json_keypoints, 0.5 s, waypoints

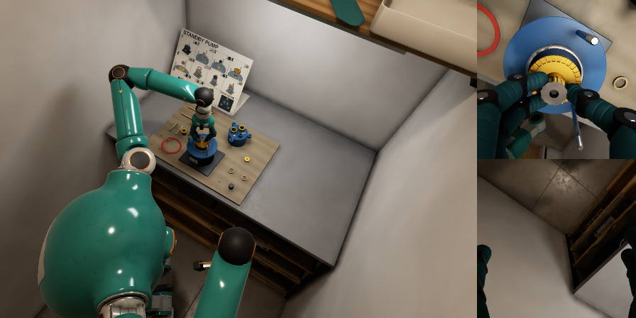R 325 -181 359, 0 0 -100, 0 100 0, 126, tips 0 -75 146, 12 74 147, -12 74 147. L 320 429 159, 0 0 -100, 97 -25 0, 15, tips 0 16 145, 12 -16 146, -12 -15 147. Base. Camera 241 -353 1145, 18 55 -82, 98 -16 11
{"right": {"points": [324.9, -180.9, 478.6, 325.0, -253.8, 358.5, 325.0, -107.7, 358.7], "thumb": [0.0, -74.9, 145.6], "index": [11.5, 73.6, 146.7], "middle": [-11.5, 73.6, 146.7]}, "left": {"points": [320.2, 429.0, 279.0, 336.4, 424.1, 158.9, 302.8, 432.9, 159.0], "thumb": [0.0, 16.1, 145.3], "index": [11.5, -16.4, 146.3], "middle": [-11.5, -15.1, 146.6]}, "base": [0.0, 0.0, 0.000]}

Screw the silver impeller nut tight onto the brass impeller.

{"right": {"points": [325.1, -180.7, 478.3, 325.1, -253.6, 358.2, 325.1, -107.5, 358.3]}, "left": {"points": [318.8, 427.0, 279.0, 320.5, 416.5, 159.0, 318.1, 436.6, 158.9], "thumb": [0.0, 3.2, 140.0], "index": [11.5, -7.7, 143.2], "middle": [-11.5, -4.8, 142.9]}, "base": [0.0, 0.1, 0.000]}
